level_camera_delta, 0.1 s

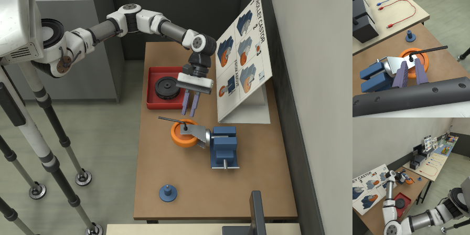R 14 994 734, -24 62 -75, -95 0 31, 17. Camera 1150, -2 81 58, 100 3 0

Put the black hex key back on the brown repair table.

R499509496494499503500
